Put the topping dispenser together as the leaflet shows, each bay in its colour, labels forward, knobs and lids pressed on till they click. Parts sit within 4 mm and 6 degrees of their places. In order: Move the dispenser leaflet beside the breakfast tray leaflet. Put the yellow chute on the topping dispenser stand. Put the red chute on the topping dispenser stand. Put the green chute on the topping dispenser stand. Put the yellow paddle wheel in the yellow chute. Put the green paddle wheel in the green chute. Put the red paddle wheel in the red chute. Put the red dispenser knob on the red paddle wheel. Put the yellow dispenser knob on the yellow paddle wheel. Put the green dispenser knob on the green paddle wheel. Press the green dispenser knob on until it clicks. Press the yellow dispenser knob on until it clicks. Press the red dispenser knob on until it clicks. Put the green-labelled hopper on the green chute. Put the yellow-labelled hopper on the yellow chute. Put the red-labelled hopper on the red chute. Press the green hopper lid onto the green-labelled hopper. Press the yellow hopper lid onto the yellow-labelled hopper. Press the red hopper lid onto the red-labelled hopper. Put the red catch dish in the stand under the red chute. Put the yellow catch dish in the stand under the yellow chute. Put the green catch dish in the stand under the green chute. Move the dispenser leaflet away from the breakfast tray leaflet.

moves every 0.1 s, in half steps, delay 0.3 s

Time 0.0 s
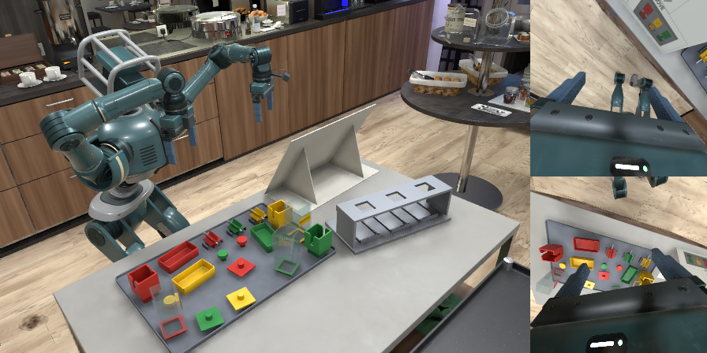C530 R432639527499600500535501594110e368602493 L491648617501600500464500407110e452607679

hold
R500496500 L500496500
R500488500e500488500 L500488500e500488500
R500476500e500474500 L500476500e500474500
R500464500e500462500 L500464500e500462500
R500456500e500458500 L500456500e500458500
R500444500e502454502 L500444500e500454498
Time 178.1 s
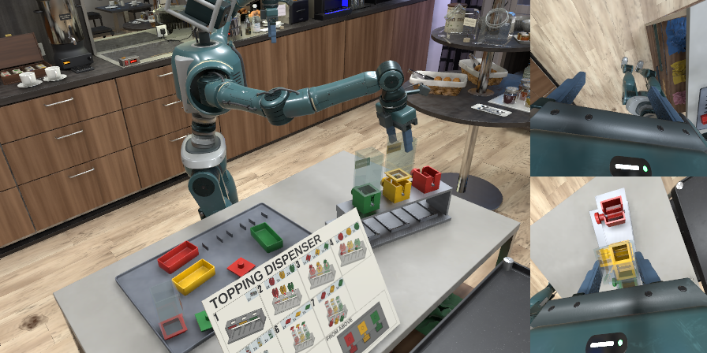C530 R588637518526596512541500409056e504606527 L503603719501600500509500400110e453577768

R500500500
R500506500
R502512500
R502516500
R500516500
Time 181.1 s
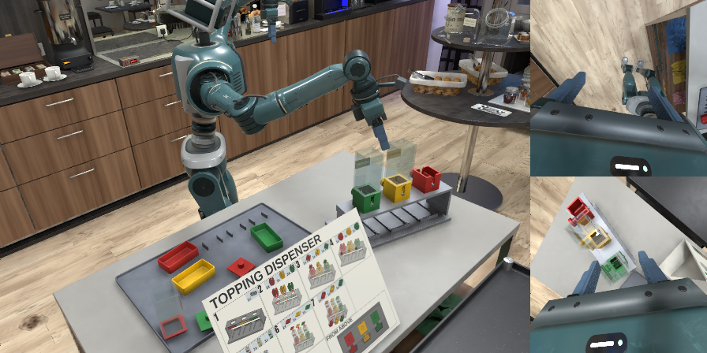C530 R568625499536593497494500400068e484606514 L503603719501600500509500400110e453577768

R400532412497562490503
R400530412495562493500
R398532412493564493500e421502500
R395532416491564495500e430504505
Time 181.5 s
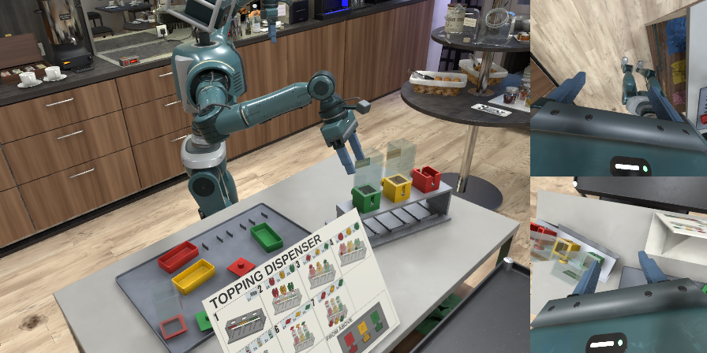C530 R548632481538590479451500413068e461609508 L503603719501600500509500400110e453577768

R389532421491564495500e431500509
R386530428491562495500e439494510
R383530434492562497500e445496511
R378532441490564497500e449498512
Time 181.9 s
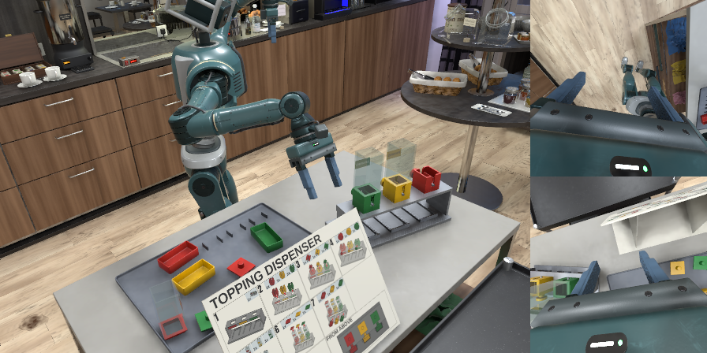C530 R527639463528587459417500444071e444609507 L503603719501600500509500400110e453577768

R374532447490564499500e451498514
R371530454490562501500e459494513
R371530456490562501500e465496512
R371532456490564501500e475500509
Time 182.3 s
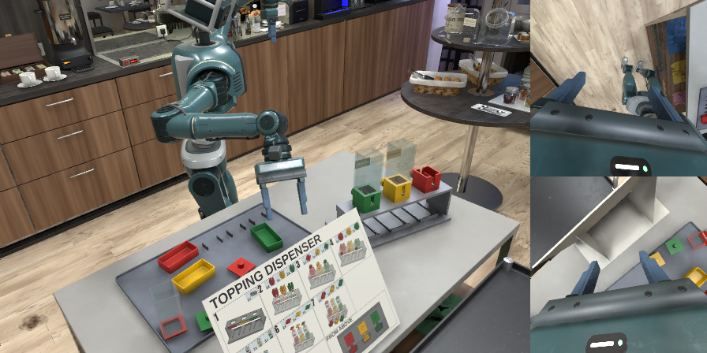C530 R502645449508583445401500486071e431608510 L503603719501600500509500400110e452577768

R372530458490564503500
R372530460491564505500
R372530462491562505500
R374530461493562507500e512510497
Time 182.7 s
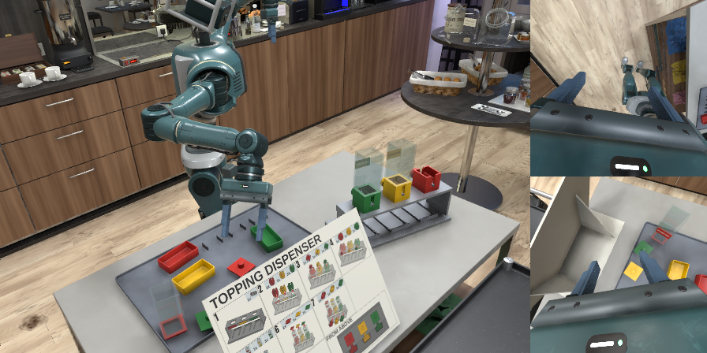C530 R476652439482579442405500531071e423608512 L503603719501600500509500400110e453577768

R376530463493560507500
R393528469495554507500
R408526475495546507500
R437530484497530504500
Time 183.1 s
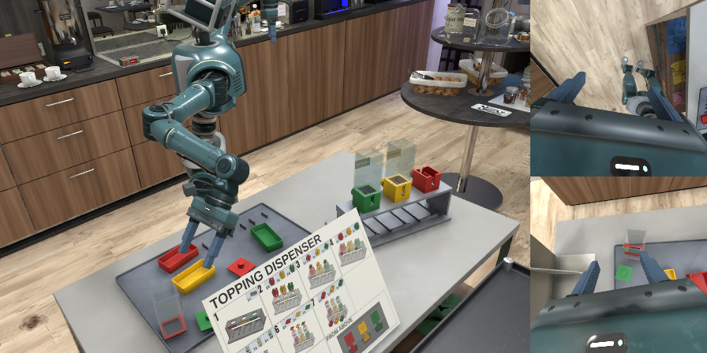C530 R449658430454575452428500569071e424607512 L503603719501600500509500400110e453577768

R463534491498518502500
R485528496500508502500
R496520499
R500512500500500500500
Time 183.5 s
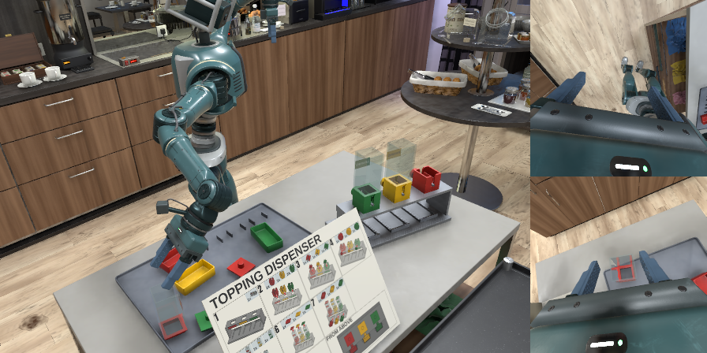C530 R432664425439571465450500587071e431610510 L503603719501600500509500400110e453577768

R500508500
hold
R502502500
hold
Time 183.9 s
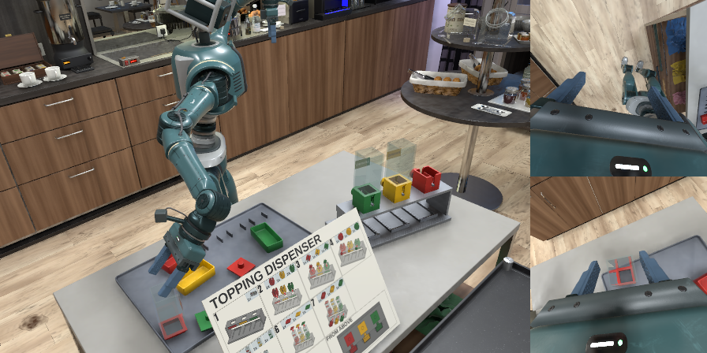C530 R431668425438571467453499588071e434612509 L503603719501600500509500400110e453577768

R500502500
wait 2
R502518500
R502538500e510520499
R502546500
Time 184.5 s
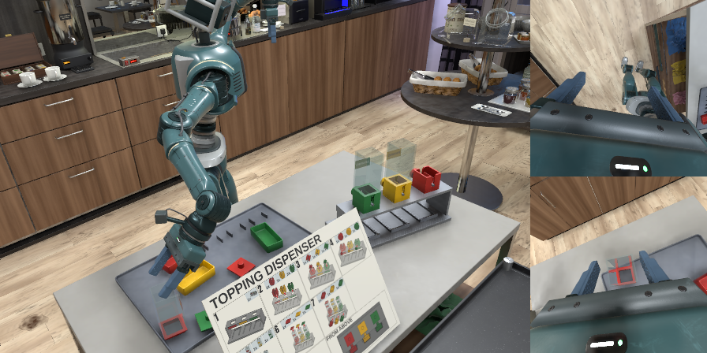C530 R431669425438571467453499588071e434612509 L503603719501600500509500400110e453577768

R500542500
R500528500
R500516500
hold
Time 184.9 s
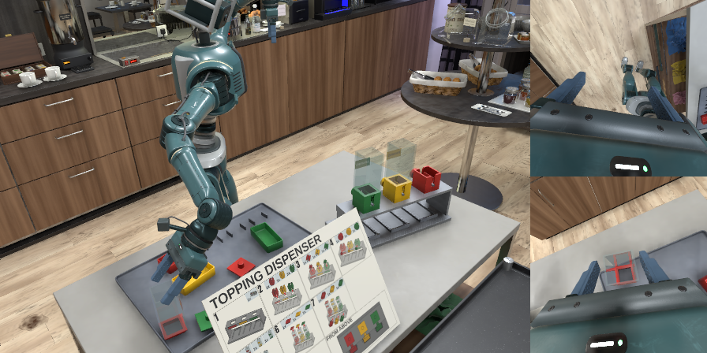C530 R431675425438571467453499588071e436615509 L503603719501600500509500400110e453577768

hold
hold
R498500500500502500495
hold
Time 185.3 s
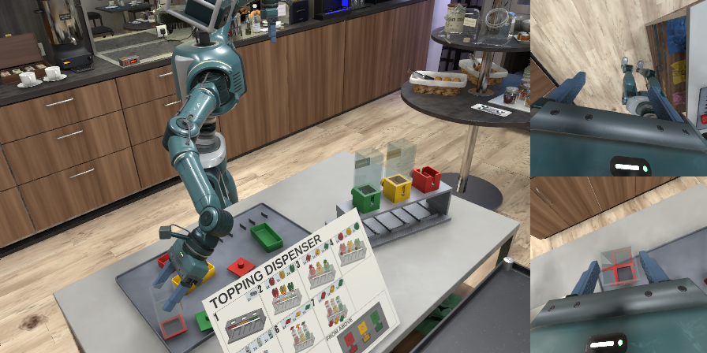C530 R431679425438571467453499588071e437616509 L503603719501600500509500400110e453577768

R500500500500500500495
hold
R500500500498500500495
hold
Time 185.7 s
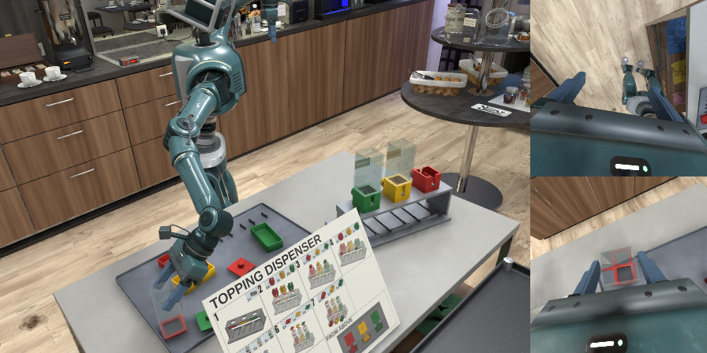C530 R431679425438571468453499588062e438616508 L503603719501600500509500400110e453577768

R500500500500500500495
hold
hold
hold
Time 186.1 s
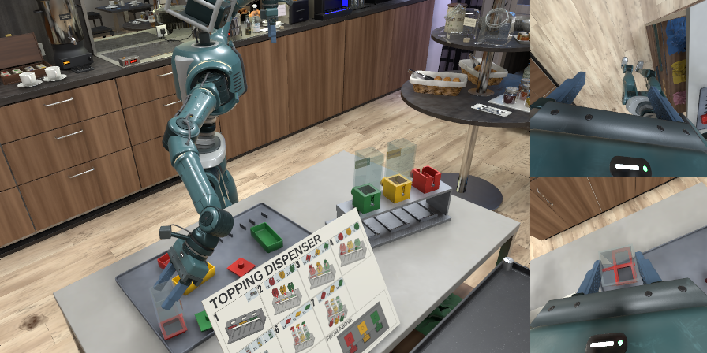C530 R431679425438571467453500588056e437616509 L503603719501600500509500400110e453577768

R500500500500500500495
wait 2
R506478503
R515456508500496500500
R537436522500490500500
R561426533500486500500e457474511
R580422540500480500500
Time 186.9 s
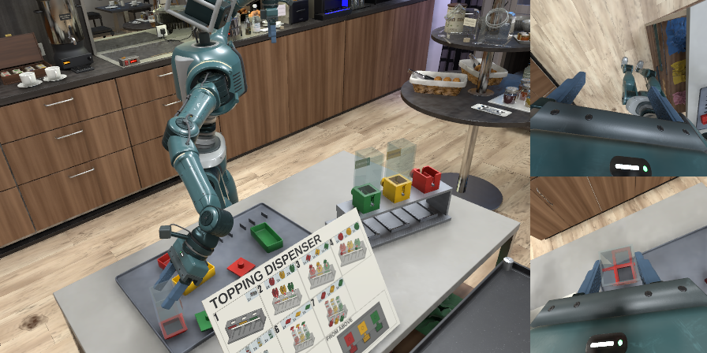C530 R432678425438571467453500588056e437616509 L503603719501600500509500400110e453577768

R590422543500474500500
R594424545500464500500
R596426544500454500500e475486509
R596426544500448500500
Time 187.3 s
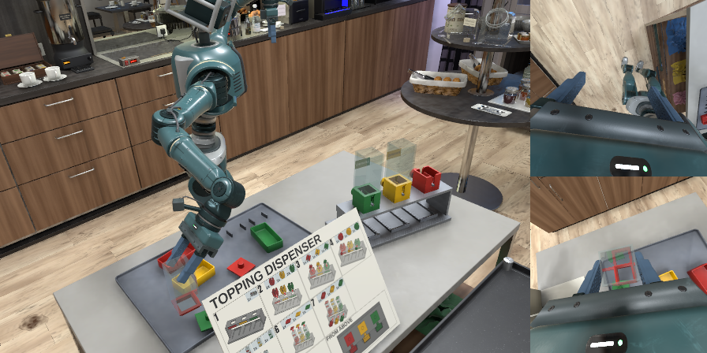C530 R443663431442571461444500583056e429610511 L503603719501600500509500400110e453577768

R599424546500444500500
R601424546500442502500
R601424546500442500500e496494502
R601426546502442500500e506504497
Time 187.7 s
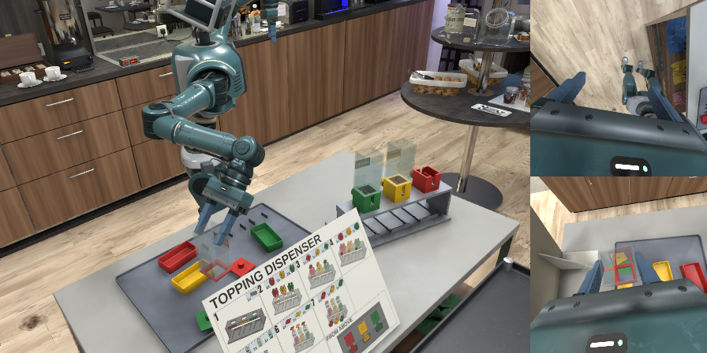C530 R462647441456571445422501562056e423606513 L503603719501600500509500400110e453577768

R601426548502442500500
R601426548500444500500
R601426550498448500500
R599424552500456498500
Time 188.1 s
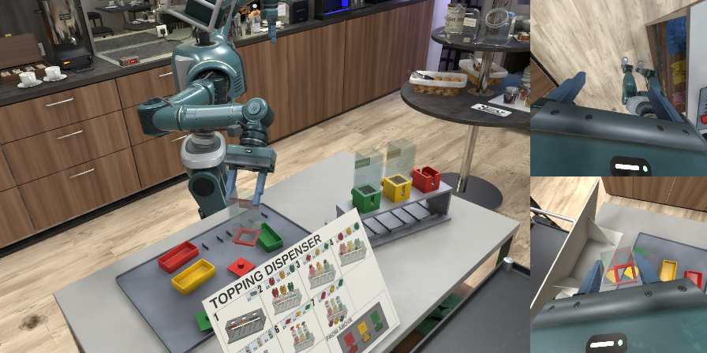C530 R483631451482571432403500525056e422604513 L503603719501600500509500400110e453577768

R600426554500466498500e572504479
R600432554500472500500e590508479
R604438555500474500500e602514481
R606448557500476500500
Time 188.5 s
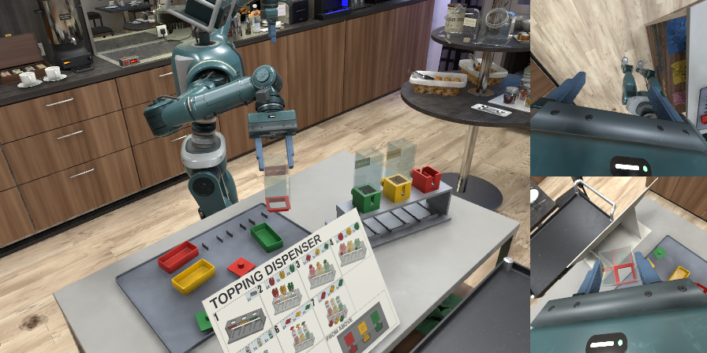C530 R503616462508571430401500489056e429603511 L503603719501600500509500400110e453577768

R608454559500476498500
R613468562498474500500
R615478564498474500500
R617488566500474500500
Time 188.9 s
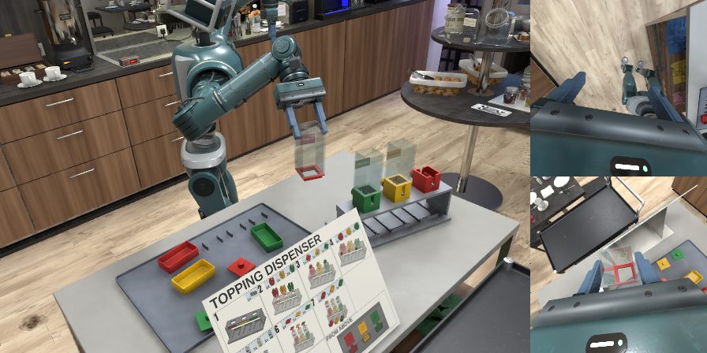C530 R524602473522571433405500470056e450606507 L503603719501600500509500400110e453577768

R615494566500474498500
R615496566500472498500
R613498566498474500500
R615500566498478500500e576484543
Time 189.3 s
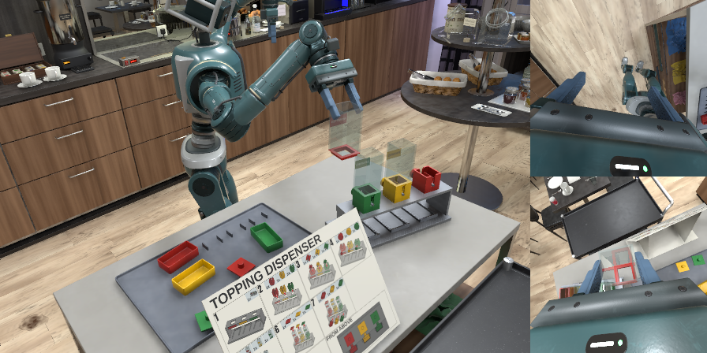C530 R547597487533571438412500453056e474609510 L503603719501600500509500400110e453577768

R613502564500486498500e572476545
R611500563500496498500e571464554
R611502565500502500500e577454567
R609508563500508500500e576458579
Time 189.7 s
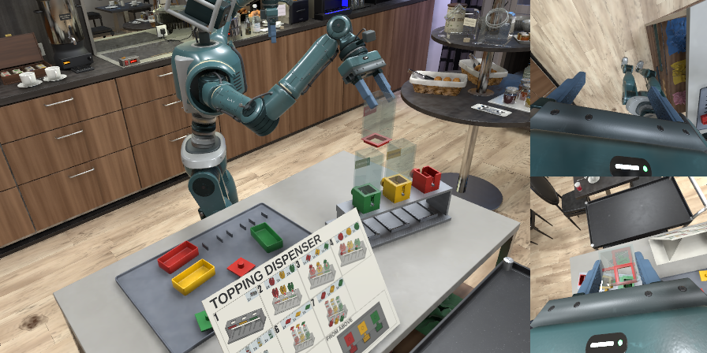C530 R571597501544571445422499438056e492608518 L503603719501600500509500400110e453577768

R606518561500510498500e576462589
R600538556498510498500e568476592
R591558551498508498500
R567588538
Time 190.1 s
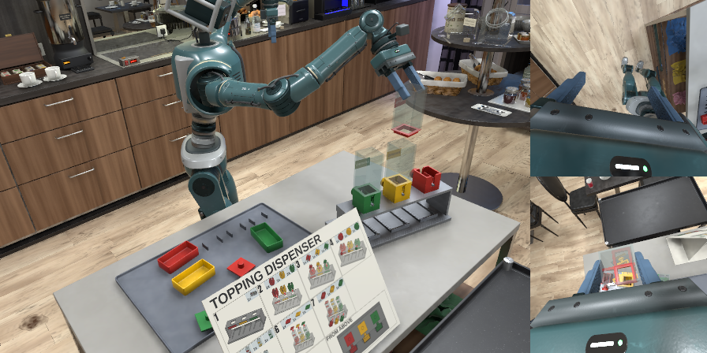C530 R594598514544571445422500438056e508600532 L503603719501600500509500400110e453577768

R545606525
R521606507502510500500
R508594503502522500500
R500572502500528500500e517514538
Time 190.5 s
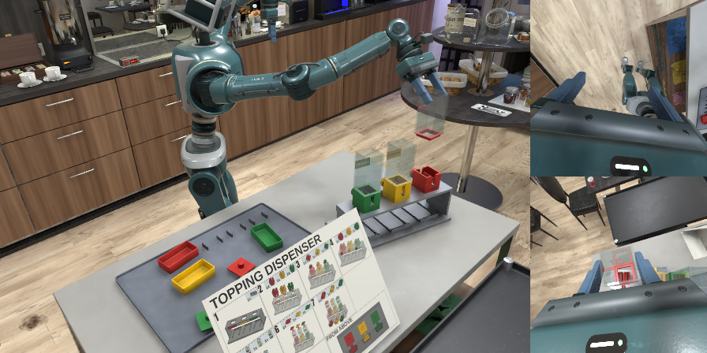C530 R613609526541570442419499442056e520598550 L503603720501600500509500400110e452577768

R496554500498526500500e515504538
R496532499500516500500
R498522498
R498512498500502500500
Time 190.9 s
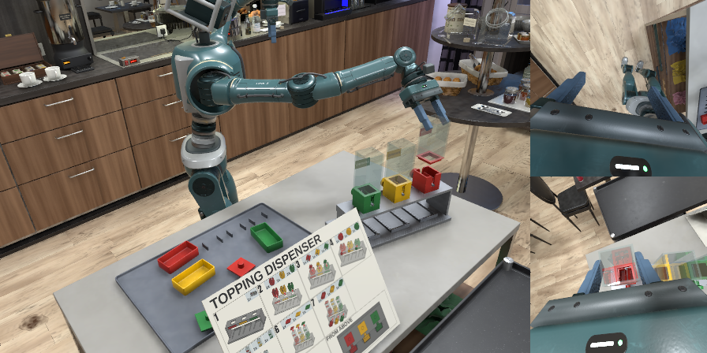C530 R616629527534571438412500452056e524605556 L503603719501600500509500400110e452577768

R498508500
R500504500
hold
R500500500
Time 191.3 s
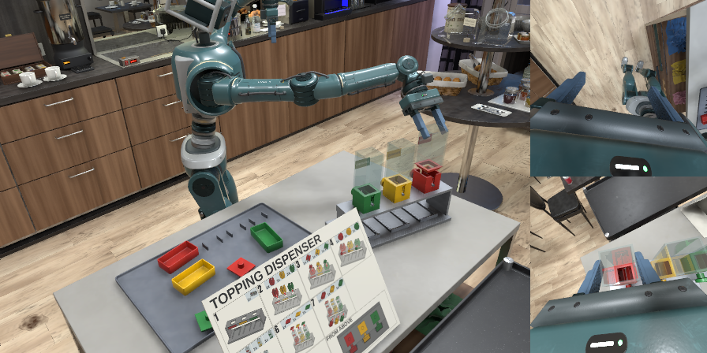C530 R615634527529570435409500459056e525606559 L503603719501600500509500400110e453577768

hold
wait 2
R500506502
R500514502502500498500
R500520502
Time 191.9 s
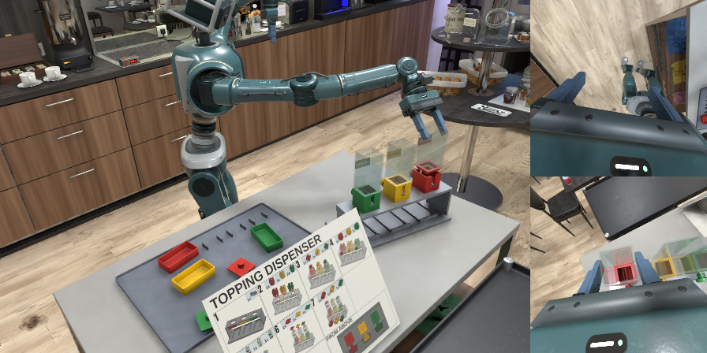C530 R615635527529570435409500459056e525606559 L503603719501600500509500400110e453577768

R500520500
R500514502
hold
hold
